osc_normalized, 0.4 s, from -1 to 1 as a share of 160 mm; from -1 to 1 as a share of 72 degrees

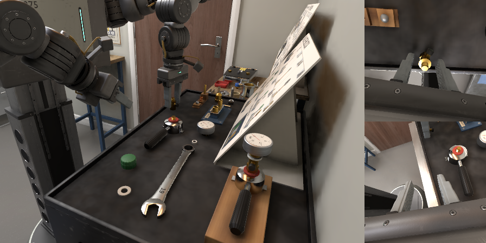R 403 -26 104, -9 74 -67, 99 12 0, 46. L 403 203 29, 0 0 -100, 2 -100 0, 43. Camera 845 -392 337, -49 74 -46, 82 57 4

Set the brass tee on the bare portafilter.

[0.000, 0.000, 0.000, 0.000, 0.000, 0.000, 0.16, 0.004, 0.001, -0.047, 0.000, 0.000, 0.000, 0.76]
